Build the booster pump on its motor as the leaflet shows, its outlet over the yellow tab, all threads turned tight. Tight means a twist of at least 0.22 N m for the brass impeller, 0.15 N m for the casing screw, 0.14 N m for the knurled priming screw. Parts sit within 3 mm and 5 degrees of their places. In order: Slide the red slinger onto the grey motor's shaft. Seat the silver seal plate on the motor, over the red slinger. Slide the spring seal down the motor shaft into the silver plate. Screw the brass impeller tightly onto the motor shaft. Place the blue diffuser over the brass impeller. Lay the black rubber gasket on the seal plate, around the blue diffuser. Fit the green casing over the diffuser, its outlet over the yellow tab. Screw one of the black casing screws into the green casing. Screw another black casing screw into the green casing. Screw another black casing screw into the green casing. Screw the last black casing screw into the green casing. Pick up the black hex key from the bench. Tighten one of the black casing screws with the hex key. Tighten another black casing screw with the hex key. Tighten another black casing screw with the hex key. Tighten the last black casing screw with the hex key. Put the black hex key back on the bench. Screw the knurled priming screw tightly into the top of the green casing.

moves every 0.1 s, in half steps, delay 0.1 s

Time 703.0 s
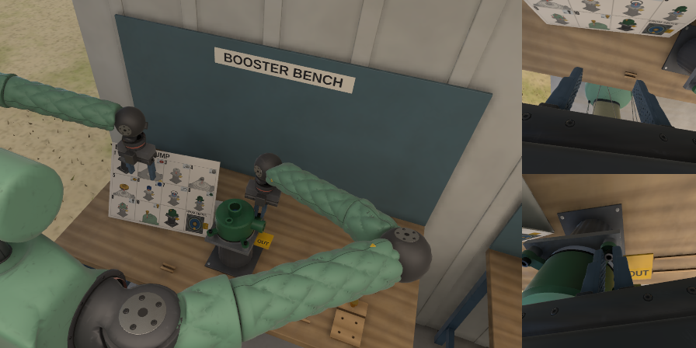C544 R512767472491599496593507463012e585679372 L415736487500600500593500465068e291656491

R497498498489610498500
R497498498489612495500
R497496498489610495500
R496496499489610495500e494502515
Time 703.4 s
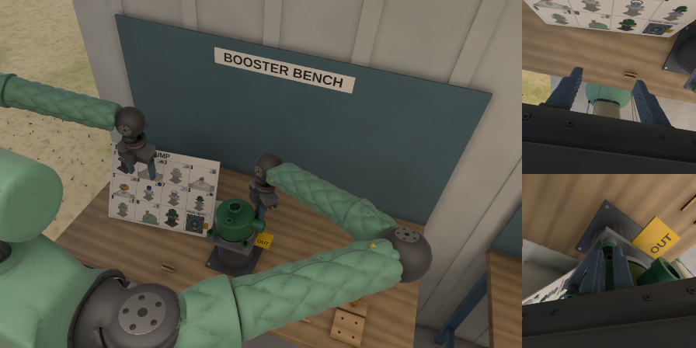C544 R512767472491599496537499407012e585679372 L415736487500600500594500465068e291656491

R496498499491612496500
R496498499489610495500
R496498499489612495500e496508509
R496498499489612495500
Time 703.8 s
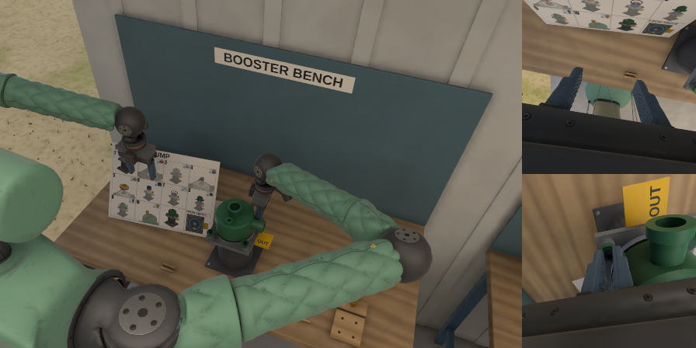C544 R512767472491599496460492409012e585680372 L415736487500600500593500465068e291656491

R496498499491612496500e497504512
R496498499489610498500
R497498501489610498500
R497498501489610495500e495500514
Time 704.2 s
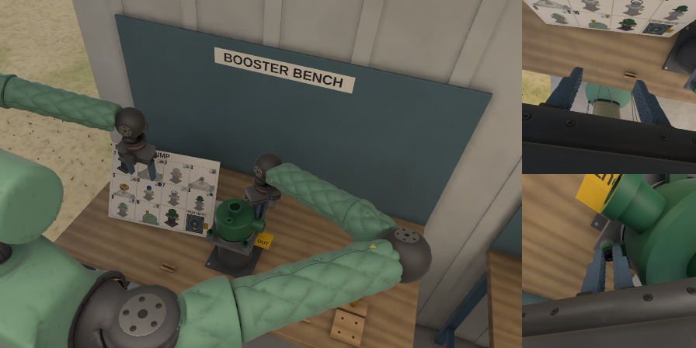C544 R512767472491599496406490467012e585680372 L415737487500600500594500465068e291657491

R497498501489610495500
R497498501489610495500
R497498501492610494500
R498498499492610494500e495502511
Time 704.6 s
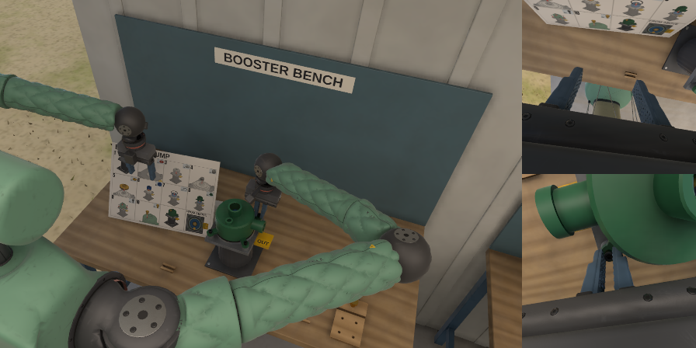C544 R512767472490599495411494545012e585680372 L415736487500600500594500465068e291657491

R498498499489610495500
R498498499489610495500
R498498499489612495500
R498498499489612495500e496508509
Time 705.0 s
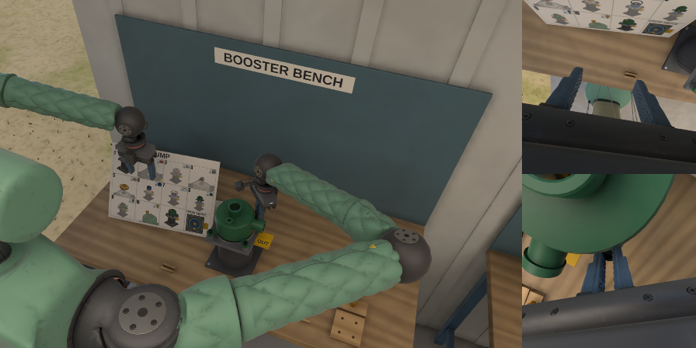C544 R512767472490599496470501595012e585680372 L415736487500600500594500465068e291657491

R498498499489604495500
R498496499492568497500
hold
hold
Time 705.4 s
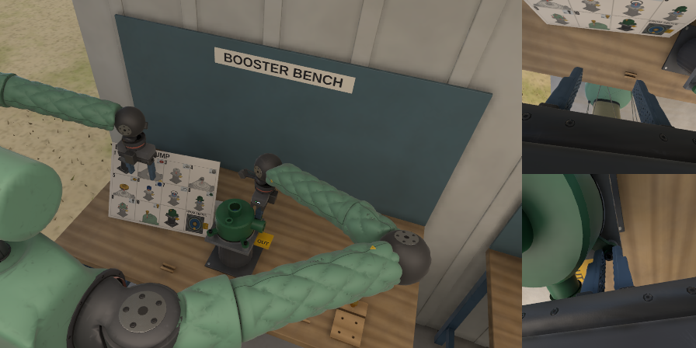C544 R512767472490599496537508593012e585681372 L415736487500600500594500465068e291656491

R498498499500500500500
R498498499500500500510
R498498499500500500506
hold
hold
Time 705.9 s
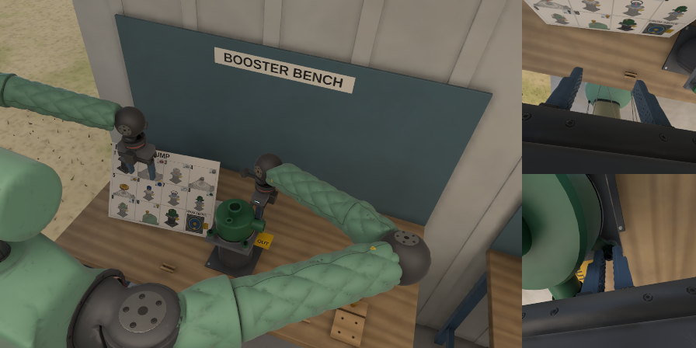C544 R512767472490599496539508592012e585681372 L415736487500600500594500465068e291656491

R497496498500492500500
R497496498504456501500e495500514
R498496499509416504500
R498496499511396505500e494498515
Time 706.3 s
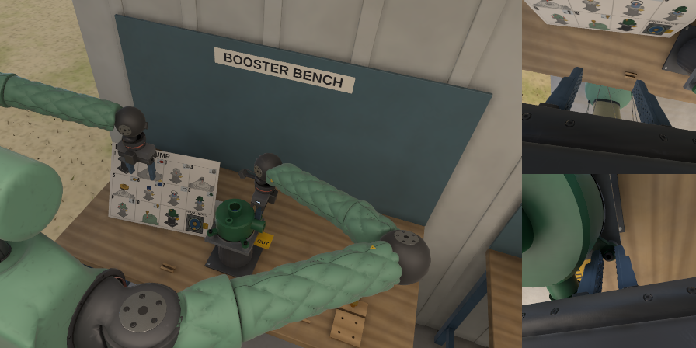C544 R512767472490599495526507596018e585681372 L415736487500600500594500465068e291656491

R498496499511390505500
R498496499511390505500
R499498497511390505500
R499498497512390503500e495500511
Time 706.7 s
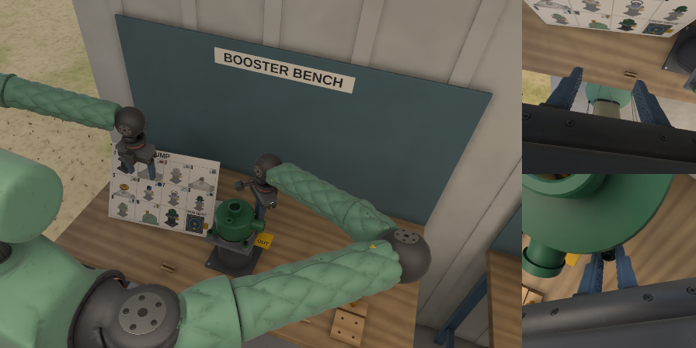C544 R512767472490599495451499587018e585681372 L415736487500600500594500465068e291657491

R497496498512390503500
R497494498511388505500
R498498499509392504500e497506512
R500496500511390505500
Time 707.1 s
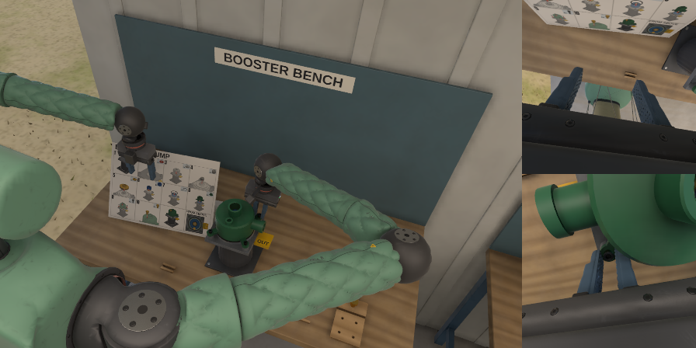C544 R511767472490599495403492525018e585680372 L415736487500600500594500465068e291656491

R498496499511390505500e494498515
R497496498511390505500
R497498498511390505500
R499498497511390505500
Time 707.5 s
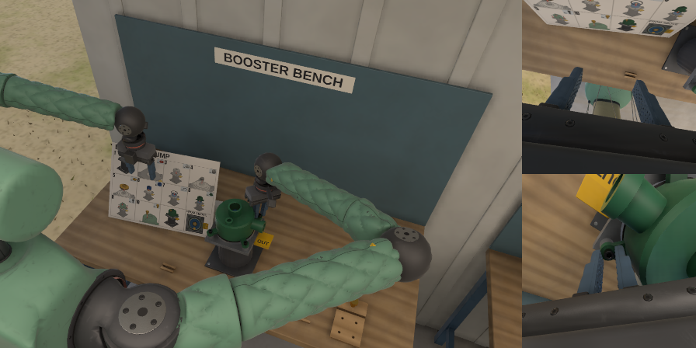C544 R512766472490599495416489447018e585679372 L415736487500600500594500465068e291656491

R499496497511392505500e495504511
R498496499511390505500
R498498499511390505500e495500514
R498500499511392505500
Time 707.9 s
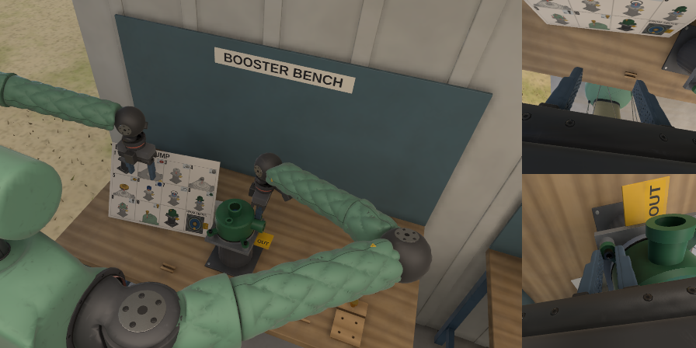C544 R512766472490599496480494402018e585680372 L415736487500600500593500465068e291656491

R498496499511392505500
R498494499512388503500e494498515
R498496496511390502500
R498496499509390504500
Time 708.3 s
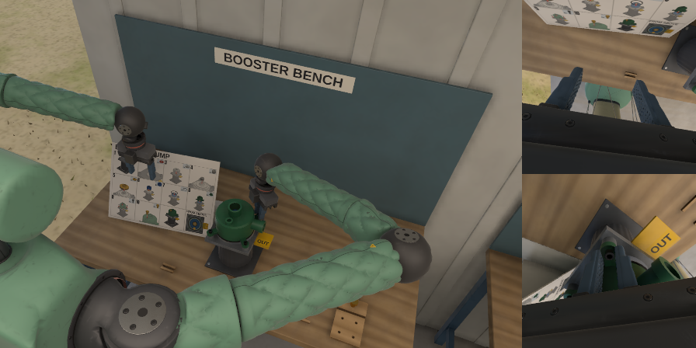C544 R512767472490599496556502417018e585679372 L415736487500600500594500465068e291657491

R498496499511388505500e495506511
R498498499511390505500
R498496499509398504500
R497500498505434503500e497502512
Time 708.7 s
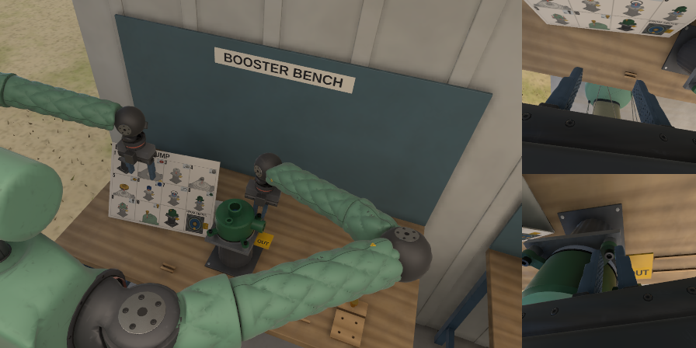C544 R512766472491599496598509482018e585679372 L415736487500600500593500465068e291656491

R498496499502474501500
R498496499
R498496499500500500482
hold
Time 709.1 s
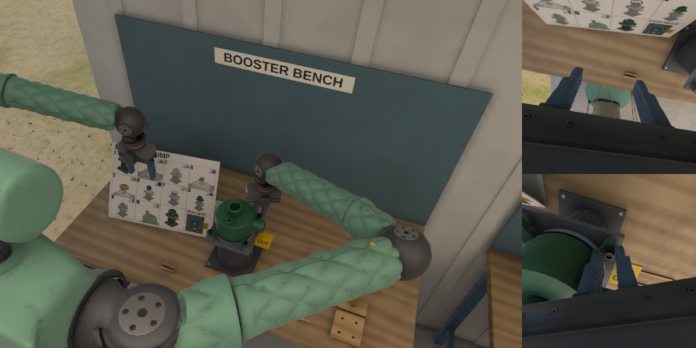C544 R512766472491599495599510513018e585679373 L415736487500600500594500465068e291657491

hold
hold
R497496498500508500500
R497496498497544498500
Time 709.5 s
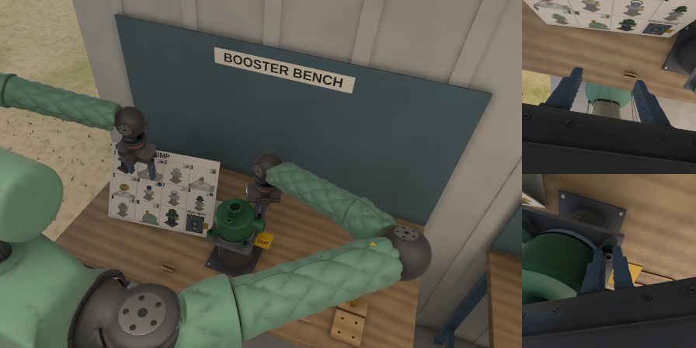C544 R512767472490599495599510512012e585679373 L415736487500600500594500465068e291657491

R497496498493584495500
R497496498491606496500e496508509
R497496498489612498500
R497498498488612497500e494500515
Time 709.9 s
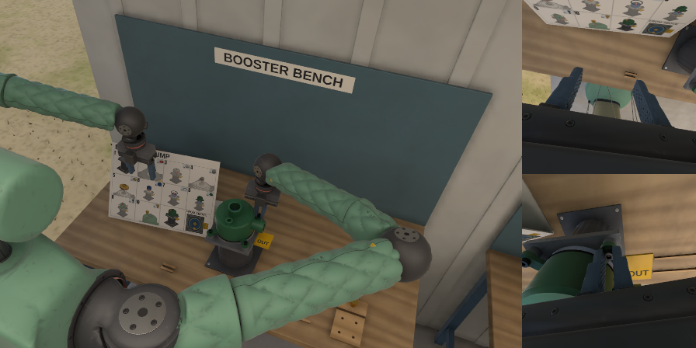C544 R512767472491600496592507462011e585679372 L415736487500600500593500465068e291656491

R497498498489612495500
R497498498489610495500
R497498498491610496500
R497498498491608496500e496508509
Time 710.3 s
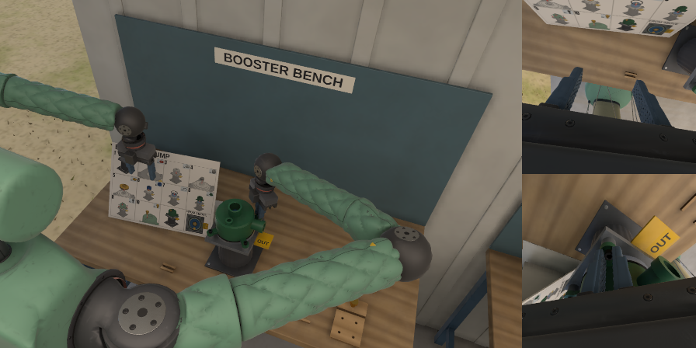C544 R512766472491599496536499407011e585679372 L415736487500600500593500465068e291656491

R497498498489610495500
R496498499488612497500e494504515
R496498499488610497500
R496498499489610495500
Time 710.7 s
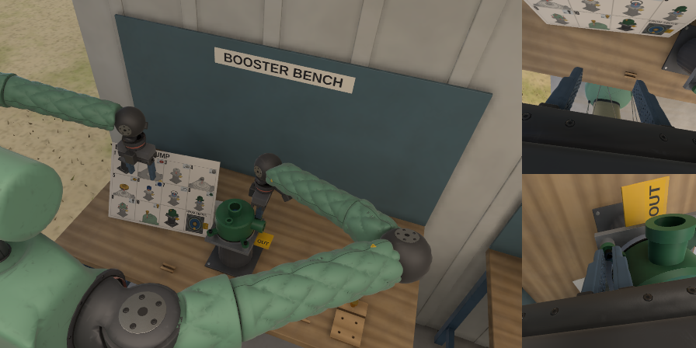C544 R512766472491599496459492409011e585679372 L415736487500600500594500465068e291656491

R496498499489610495500e494502515
R497498501491612496500
R497498501491612496500
R497498501489610495500
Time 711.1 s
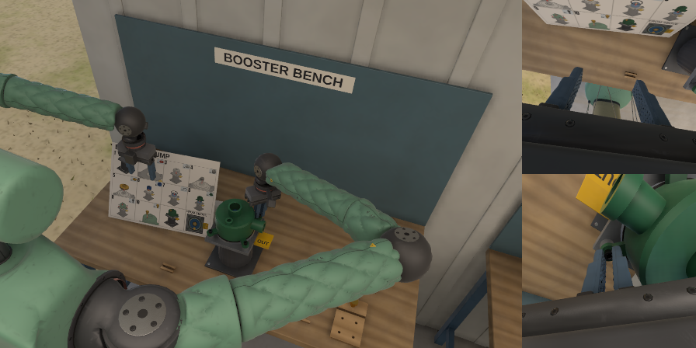C544 R512766472491599496406490467011e585679372 L415736487500600500594500465068e291657491

R497498501489612495500e495508511
R497500501491612496500
R497500501491610496500e497502512
R498500499491612496500
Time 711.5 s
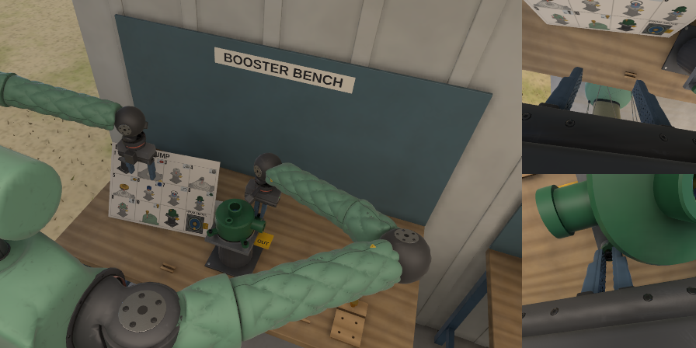C544 R512766472491599495411494545011e585680372 L415736487500600500593500465068e291655491

R498500499489612495500
R498498499489612495500e495506511
R498498499489610495500
R498498499489612495500e494506513
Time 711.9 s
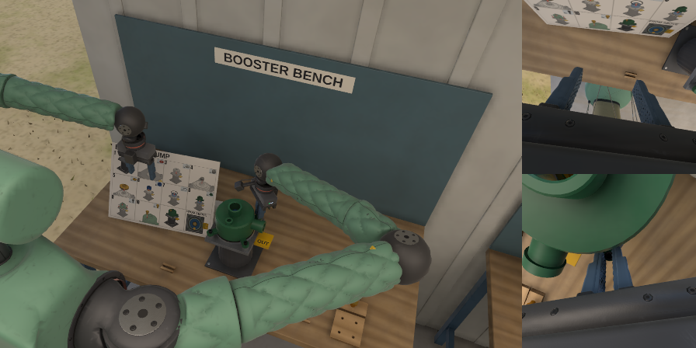C544 R512767472490599496470501595011e585681372 L415736487500600500594500465068e291657491

R498498499489602495500
R498498499492566497500
R498498499497526498500
hold
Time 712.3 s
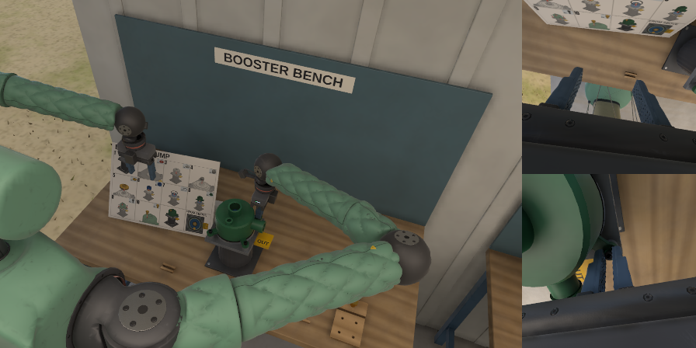C544 R512767472490599496537508593011e585681372 L415736487500600500594500465068e291656491

hold
R498498499500500500510
R498498499500500500507
hold
hold
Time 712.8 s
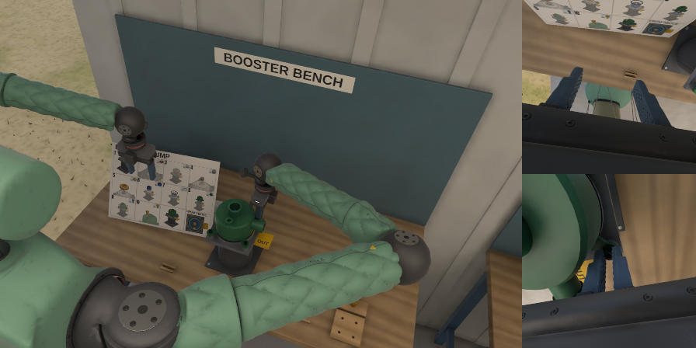C544 R512766472491599496539508592017e585681372 L415736487500600500594500465068e291656491

R498496499
R498480499
R499458497
R499426497
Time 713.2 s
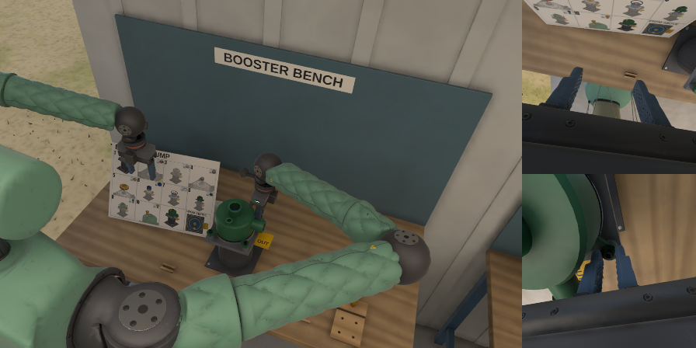C544 R512766472491599495539508592018e585681372 L415736487500600500594500465068e291656491

R501404498500498500506
R515408493502490501500
R536436483502480501500e508476478
R564484471503468499500e512488462
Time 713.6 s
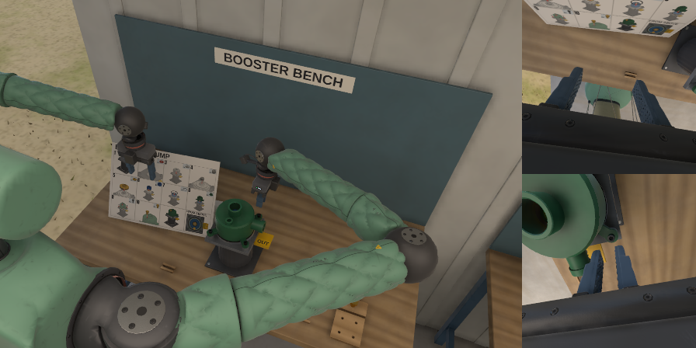C544 R513749472491599496536507593024e586675368 L415736487500600500593500465068e291656491

R583524465506458499500
R593550460506454499500
R593554460504454498500
R590552460504454498500
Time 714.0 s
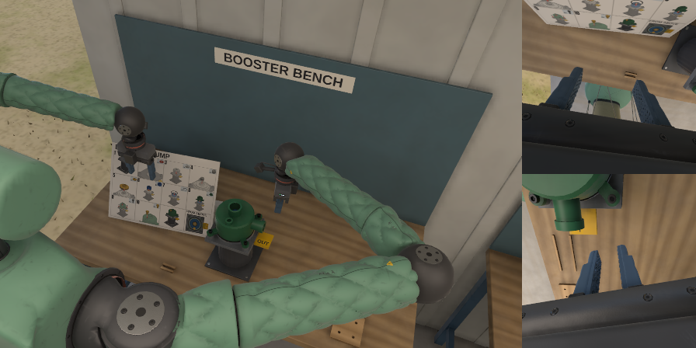C544 R529752465492600497509504600024e590675355 L415736487500600500594500465068e291656491

R588552461504454498500
R589552462504456498500e506514456
R593554460504454498500e505510457
R592552461504454498500e503510463
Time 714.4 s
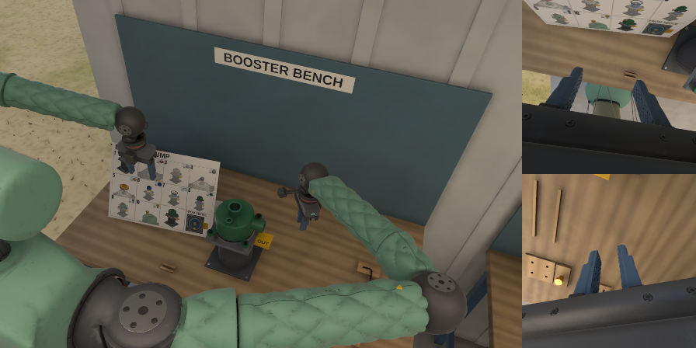C544 R549764457494600497476502597024e592678342 L415736487500600500594500465068e291656491

R590552460504454498500e502514470
R592554461504454498500e502512470
R592554461504452498500e501510474
R592552461504452498500
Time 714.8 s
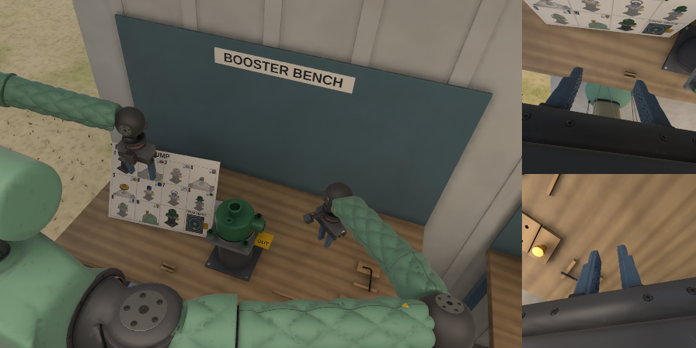C544 R569776449496600498446499584024e593680332 L415736487500600500594500465068e291656491

R590550460502454497500
R590550460502456497500
R592552461502454497500
R588550463502456497500
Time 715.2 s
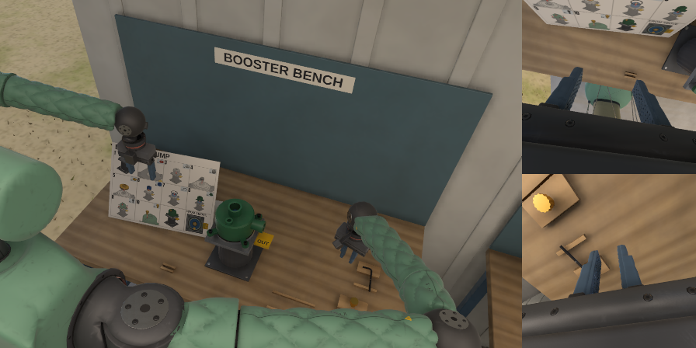C544 R589787441497600498421499561024e593682325 L415736487500600500594500465068e291656491

R584548463502456497500
R569538470502464497500e499508512
R549526478502474497500
R524510490501486498500
